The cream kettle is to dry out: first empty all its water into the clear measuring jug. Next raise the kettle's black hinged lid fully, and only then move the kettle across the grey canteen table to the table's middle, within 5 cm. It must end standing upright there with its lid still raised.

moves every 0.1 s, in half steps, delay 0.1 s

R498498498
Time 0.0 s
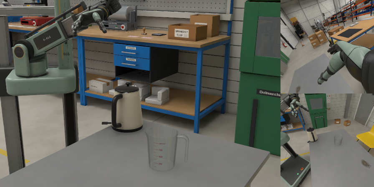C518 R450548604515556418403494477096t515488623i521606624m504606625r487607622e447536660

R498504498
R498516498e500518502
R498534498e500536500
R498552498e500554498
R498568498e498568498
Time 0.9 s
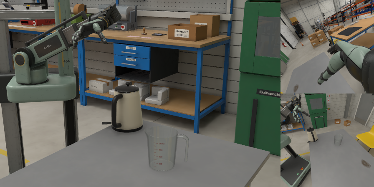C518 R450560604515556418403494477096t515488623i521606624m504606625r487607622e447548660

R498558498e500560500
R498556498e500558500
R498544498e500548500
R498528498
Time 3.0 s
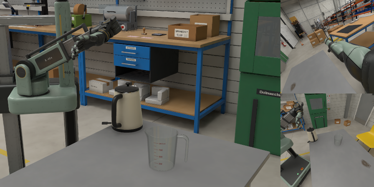C518 R450573604515556418403494477000t562598578i523590611m505604618r485605614e447561660

Ri500495496m500488495
Rt500499501i500499499r501493496
Rr500497498
R501502494500496500500
R506506487502488498500
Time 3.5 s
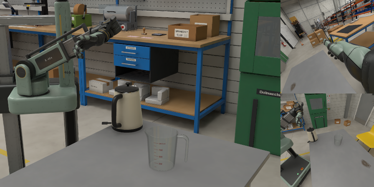C518 R450573604515556418403494477000t564596579i523581605m505584611r487579606e447561660

R514512475501476496500
R521516468503464495500
R527522465505456495500
R531526465507450495500
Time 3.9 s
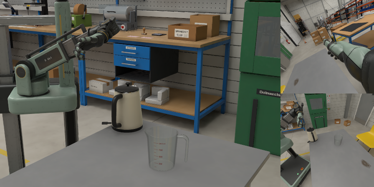C518 R453574601523556421405495468000t564596580i523581605m505584611r486579606e445562660

R535528466507448495500
R536530470507446493500
R536532474509446492500
R533532478509444494500
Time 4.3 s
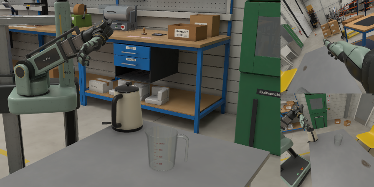C518 R459579597544558431416499445000t564596580i523581605m505584611r486579606e438564657

R532532483509444494500
R530532487509444494500
R529532489509446494500
R527530492509446492500
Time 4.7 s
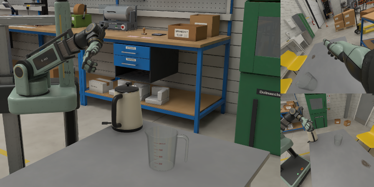C518 R465584595563560450435504424000t564596580i523581605m505584611r486579606e429567653

R525530494509446492500
R521530495507444491500
R518530497507444491500
R514530496504444489500
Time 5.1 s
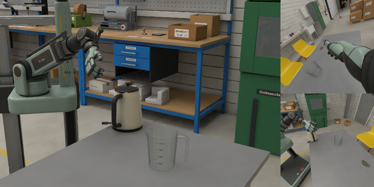C518 R470589595575559472459510409000t564596580i523581605m505584611r486579606e422570648

R509532494504446489500
R507536493504446487500
R505540493504446485500
R503546493503446483500
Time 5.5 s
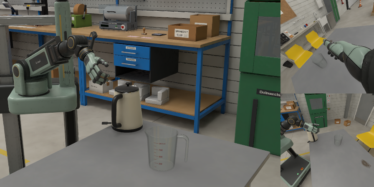C518 R472594595583556497487514402000t564596580i523581605m505584611r486579606e415575640

R503554493505448483500
R503560495505448483500
R504568501507450481500
R505572507509450480500
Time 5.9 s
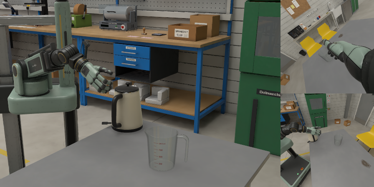C518 R473602596585549521515516402000t564596580i523581605m505584611r486579606e409583630

R504576514511450478500
R505576521510450476500
R506576527512452474500
R507574533512454472500
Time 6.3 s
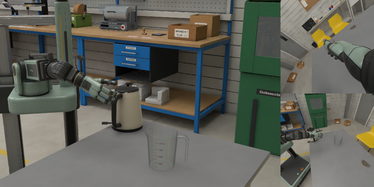C518 R474613599580539545542518411000t564596580i523581605m505584611r486579606e407595621

R506572539512454472500
R503572544513456469500
R500572549513458468500
R498572553513460466500
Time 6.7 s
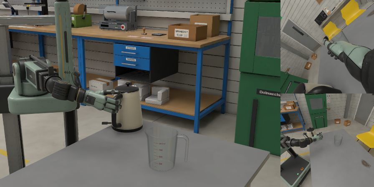C518 R475624605572524566564515425000t564596580i523581605m505584611r486579606e407610614

R494568552513462466500
R492562552513466468500
R491554544512472472500
R492542536510478476500
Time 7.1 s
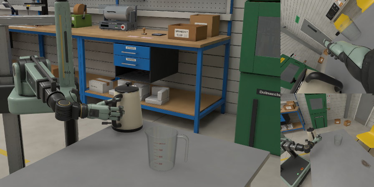C518 R474634614560507580580507440000t564596580i523581605m505584611r486579606e409627611

R494528523
R496516513503492491500
hold
hold
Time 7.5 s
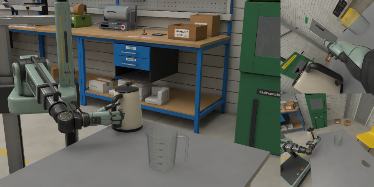C518 R473638619553498585585501447000t564596580i523581605m505584611r486579606e410636610

hold
R498498502
R499498518
R498496537502500500500
R497494557
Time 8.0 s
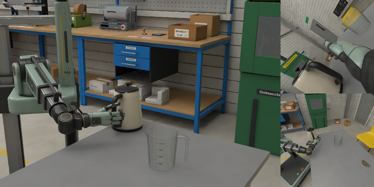C518 R473639620552498586586500448000t564596580i523581605m505584611r486579606e410636611

R495494570
R495494570
R494496566
R494496552
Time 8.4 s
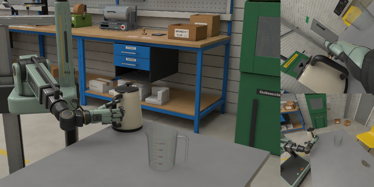C518 R473638629552497586586500448000t564596580i523581605m505584611r486579606e409636619

R495498541
R495498529
R495498521
hold
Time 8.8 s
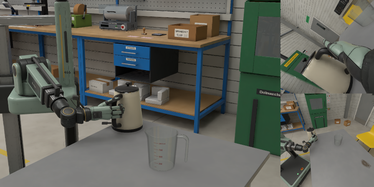C518 R472638636552497585586500448000t564596580i523581605m505584611r486579606e408635626

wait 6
R498498498
hold
hold
Ri500490495m500490495r501490495
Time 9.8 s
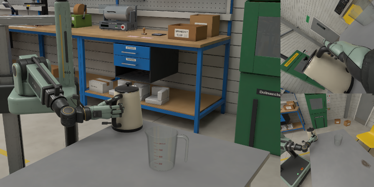C518 R472638638552497586586500448000t564596580i523581605m505584611r486579606e407635628

Ri500487493m500486492r501486492
Ri500488492m500486492r501487492
Ri499489491m500488491r501489491
Ri499491491m500489490r500490490
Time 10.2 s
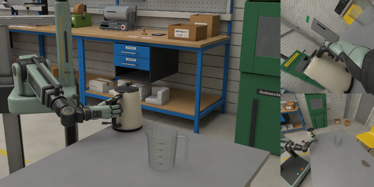C518 R472638638552497586586500448000t564596580i523567597m505569603r488564597e407635628

Ri500492490m500491489r500492489
Ri500501501m500493489r500502502
Rm500494489
Rm500493488
